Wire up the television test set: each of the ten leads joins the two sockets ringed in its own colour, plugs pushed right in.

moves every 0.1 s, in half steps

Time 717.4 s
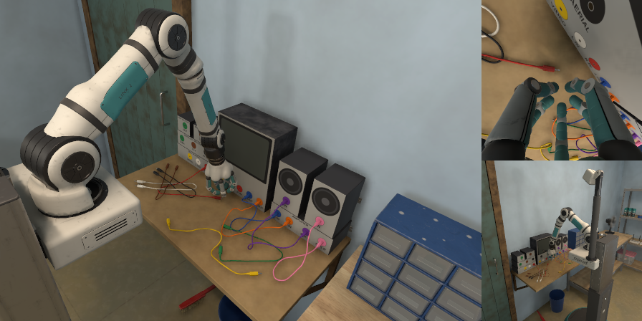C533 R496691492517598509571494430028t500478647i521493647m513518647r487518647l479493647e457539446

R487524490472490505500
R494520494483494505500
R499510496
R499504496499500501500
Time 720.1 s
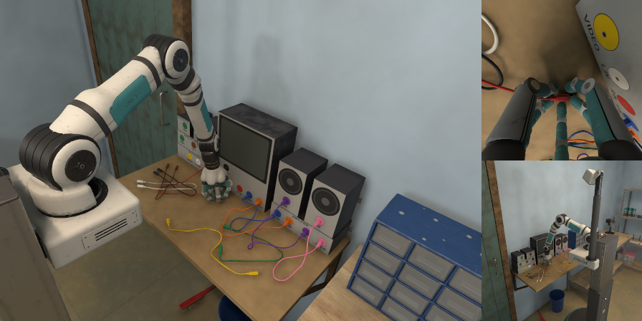C533 R490707501515599499576489436028t500479646i521493647m513519647r487518647l479494646e456556458

Rt500504501i495502500r503496500l504501501
Rt500504500i495502500r503495500l505501500
R500506494t500506499i494502499r503495499l506501499
Rt500505500i494502500r504495500l501500500
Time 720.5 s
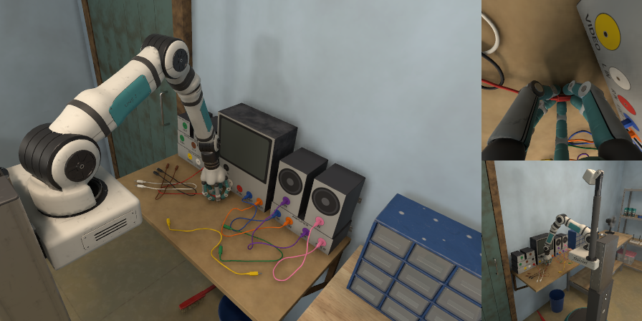C533 R490706501514599499576489436021t500484647i515495647m514519648r491513647l483495647e456556458

Rt500499500i495502500r504496500
Rt500499500i495502500r500500499
Ri494502500
Rt500505498i494502496m495493496r505493496l506502497
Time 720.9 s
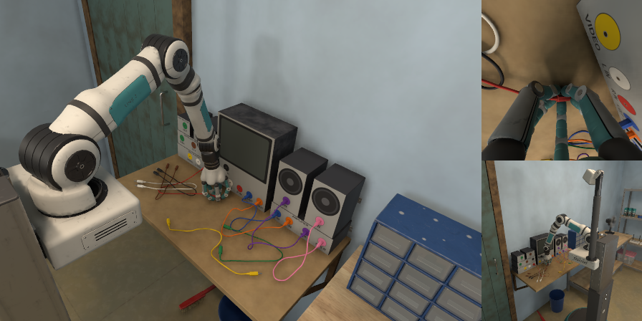C533 R490706501514599499576488436022t500484647i511496648m514520648r490512647l483495647e456556458

Rt500513493i484505488m488484490r513483489l517506490
Rt500520488i475508479m483476482r518476481l527509482
Rt500521487i473509478m481474480r519475478l529509480
Rm482476482
